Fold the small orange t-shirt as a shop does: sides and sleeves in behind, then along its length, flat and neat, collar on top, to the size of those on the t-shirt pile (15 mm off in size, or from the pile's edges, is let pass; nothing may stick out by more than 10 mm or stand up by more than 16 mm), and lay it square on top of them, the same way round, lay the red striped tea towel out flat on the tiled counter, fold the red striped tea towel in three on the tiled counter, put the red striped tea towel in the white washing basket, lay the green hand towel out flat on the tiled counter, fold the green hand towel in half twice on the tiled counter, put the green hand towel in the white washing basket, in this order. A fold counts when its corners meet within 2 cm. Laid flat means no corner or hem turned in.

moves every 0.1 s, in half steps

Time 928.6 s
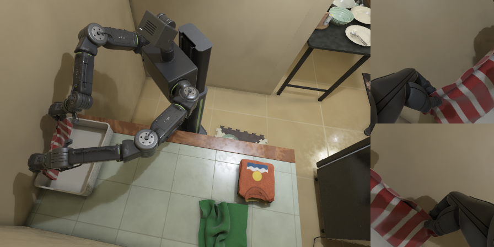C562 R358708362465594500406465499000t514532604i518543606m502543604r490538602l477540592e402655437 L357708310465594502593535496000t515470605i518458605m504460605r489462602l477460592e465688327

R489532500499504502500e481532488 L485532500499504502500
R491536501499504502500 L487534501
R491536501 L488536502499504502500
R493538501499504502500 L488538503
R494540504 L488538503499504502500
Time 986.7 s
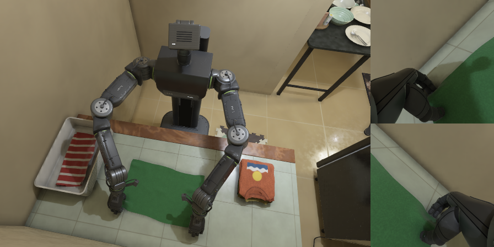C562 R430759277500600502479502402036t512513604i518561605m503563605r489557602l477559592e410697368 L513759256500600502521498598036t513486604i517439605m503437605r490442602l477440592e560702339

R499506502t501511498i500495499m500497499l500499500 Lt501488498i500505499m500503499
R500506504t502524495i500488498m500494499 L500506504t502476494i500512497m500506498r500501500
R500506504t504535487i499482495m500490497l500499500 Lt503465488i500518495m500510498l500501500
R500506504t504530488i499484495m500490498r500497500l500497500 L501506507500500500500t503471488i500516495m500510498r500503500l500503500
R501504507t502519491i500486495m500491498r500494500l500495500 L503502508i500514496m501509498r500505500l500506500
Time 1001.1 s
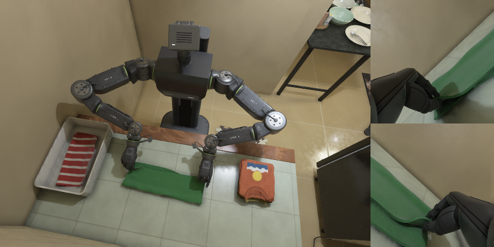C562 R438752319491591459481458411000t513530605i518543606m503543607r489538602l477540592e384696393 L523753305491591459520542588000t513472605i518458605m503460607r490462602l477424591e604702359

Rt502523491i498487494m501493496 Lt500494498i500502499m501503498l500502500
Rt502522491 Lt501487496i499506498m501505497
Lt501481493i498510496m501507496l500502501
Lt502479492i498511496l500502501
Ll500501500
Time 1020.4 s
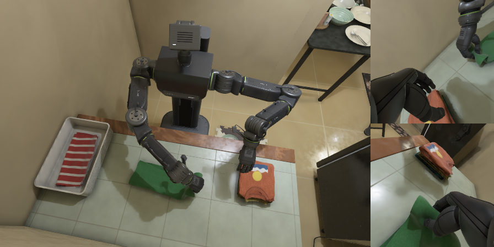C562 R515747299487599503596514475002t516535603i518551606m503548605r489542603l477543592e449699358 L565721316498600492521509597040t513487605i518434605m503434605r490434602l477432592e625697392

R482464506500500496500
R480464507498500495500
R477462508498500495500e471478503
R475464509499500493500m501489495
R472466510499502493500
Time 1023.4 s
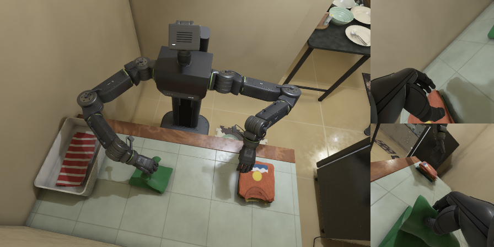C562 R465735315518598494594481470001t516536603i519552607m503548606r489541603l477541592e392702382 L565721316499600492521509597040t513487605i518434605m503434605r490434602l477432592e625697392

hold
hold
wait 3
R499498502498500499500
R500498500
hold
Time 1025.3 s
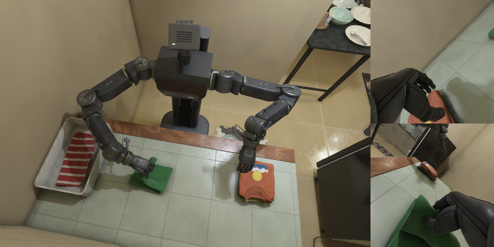C562 R460744317524597492592475470001t516536603i519553607m503548606r489541603l477541592e388708387 L565721316499600492521509597040t513487605i518434605m503434605r490434602l477432592e625697392

R489528506500500496500
R489524504500500496500
R492520503
R495514502
R497506503498500499500i497473488
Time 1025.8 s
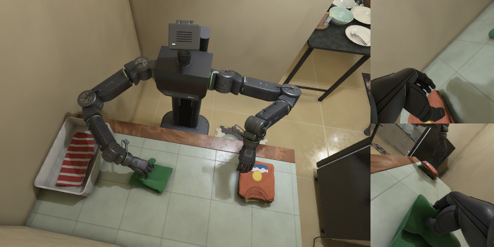C562 R458749317526596492591473470001t516536603i519553607m503548606r489541603l477541592e387711389 L565721316499600492521509597040t513487605i518434605m503434605r490434602l477432592e625697392

hold
hold
hold
R504500500r500499499
R509498499
R514498497
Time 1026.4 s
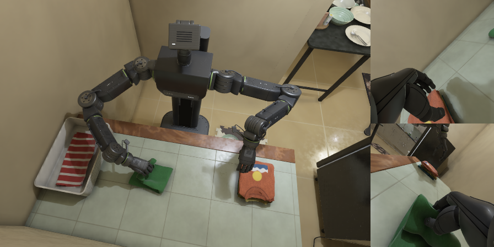C562 R458749317526596492591472470001t517536603i519553607m503548606r489540602l477541592e387712389 L565721316499600492521509597040t513487605i518434605m503434605r490434602l477432592e625697392

R517496496
R519496495
R519496495
R517498496
R514498497498502499500
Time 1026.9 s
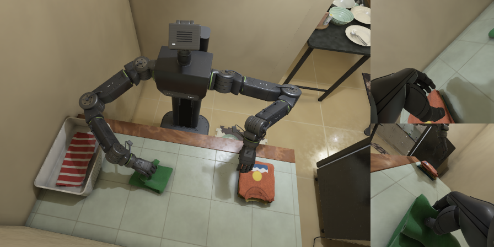C562 R463749315526596492591473470001t517536603i519553607m503548606r489540602l477541592e389712386 L565721316499600492521509597040t513487605i518434605m503434605r490434602l477432592e625697392

R511498500
hold
R501498503
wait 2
R502488501502500501500
R504476500501500503500
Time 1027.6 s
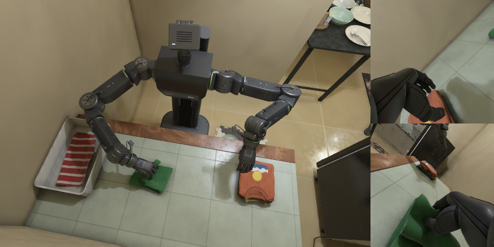C562 R464748315526596491591472470001t517536603i519553607m503548606r489540602l477541592e390712386 L565721316499600492521509597040t513487605i518434605m503434605r490434602l477432592e625697392

R509464499502498505500e509474484
R512458498e509468484
R514456497502498505500e512468481
R517454496502500505500
R519454495501500507500
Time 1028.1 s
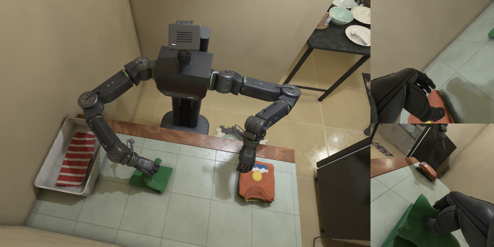C562 R466741315523597493592476470001t517536603i519553607m503548606r489540602l477541592e392706383 L565721316499600492521509597040t513487605i518434605m503434605r490434602l477432592e625697392

R522454494503500508500
R527452492503498508500
R532450492503498508500
R537450490501498507500
R540452489501500507500
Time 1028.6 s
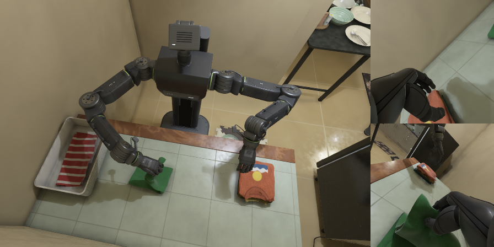C562 R472730312517598495594482471002t517536603i519552607m503548606r489540602l477541592e397699377 L565721316499600492521509597040t513487605i518434605m503434605r490434602l477432592e625697392

R544458488501500507500
R546466489501500509500
R551478487501500509500e549470467
R556490487502500510500e554476466
R559498484503498508500e557478468
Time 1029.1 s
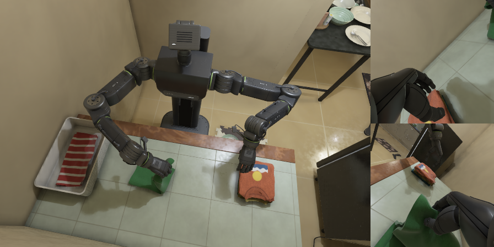C562 R482724309511599497595489471002t517536603i519552607m503548606r489540602l477541592e406693371 L565721316499600492521509597040t513487605i518434605m503434605r490434602l477432592e625697392

R561504485501498507500t501531481e560488467
R551506487501498507500
R538508492501500507500
R520514498
R505520504
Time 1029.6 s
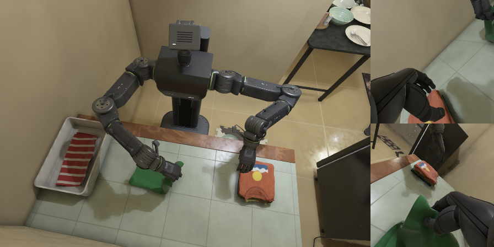C562 R492725306506600499596494471002t517536603i519552607m503548606r489540602l477541592e416691365 L565721316499600492521509597040t513487605i518434605m503434605r490434602l477432592e625697392

R491530507498500499500
R483532508497500497500
R486524507
R491512505
R497502503500500500500
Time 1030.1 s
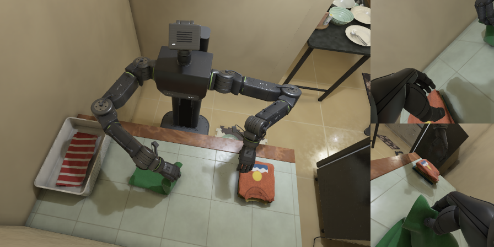C562 R491731307507600498595493471002t517536603i519552607m503548606r489540602l477541592e414695366 L565721316499600492521509597040t513487605i518434605m503434605r490434602l477432592e625697392

hold
hold
hold
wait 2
R489500506
R478502510499500497500
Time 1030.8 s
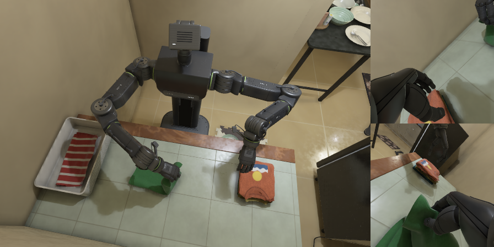C562 R490731307507600498595493471002t517536603i519552607m503548606r489540602l477541592e413695366 L565721316499600492521509597040t513487605i518434605m503434605r490434602l477432592e625697392

R468504514
R461504514498502495500
R459506515498502495500
R458508517498502495500
R456510516498500495500e464512524
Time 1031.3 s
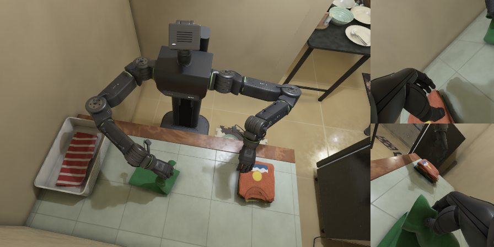C562 R482733310511599496595489470002t516536603i519552607m503548606r489540602l477541592e406697371 L565721316498600492521509597040t513487605i518434605m503434605r490434602l477432592e625697392

R456512516498500495500e462510527
R457514514498500495500
R460514513498500495500
R465512511498500495500
R469512511500500496500
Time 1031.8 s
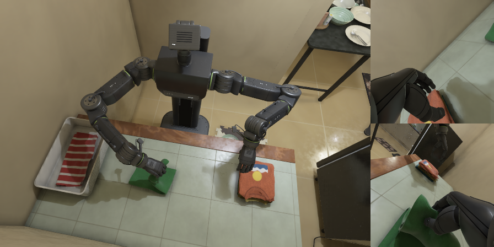C562 R474736312514599495594485470002t516536603i519552607m503548606r489540602l477541592e399700376 L565721316499600492521509597040t513487605i518434605m503434605r490434602l477432592e625697392

R479508508
hold
hold
hold
R490502502499502497500
R482506506498502495500
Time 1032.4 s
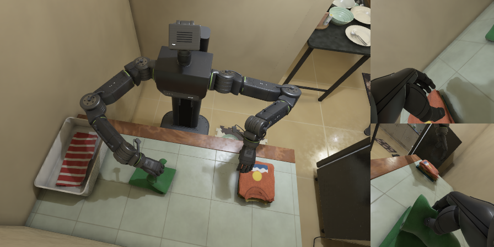C562 R472737313515599495594484470001t516536603i519552607m503548606r489540602l477541592e397701378 L565721316499600492521509597040t513487605i518434605m503434605r490434602l477432592e625697392

R477512508497502492500
R476518509497500492500
R476524509497500492500
R479528508498500490500
R479532508498500490500
